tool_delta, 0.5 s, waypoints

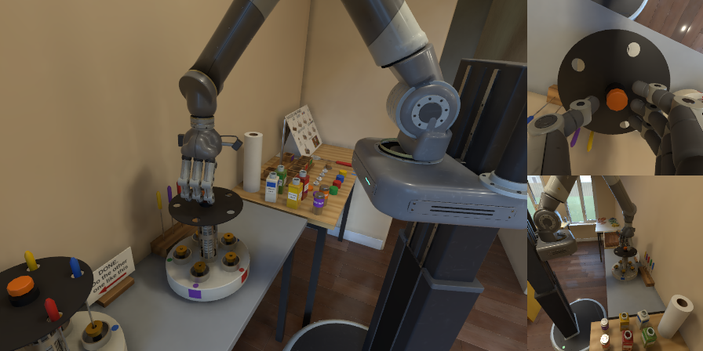R -145 386 690, -1 100 -5, -14 -5 -99, 48, tips 0 -37 176, 30 34 178, 0 35 178, -30 34 178. Base. Camera 677, 2 44 90, 100 -5 0

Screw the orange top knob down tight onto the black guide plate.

R500500500500500501489t500506500i500495500m500495500r500495500
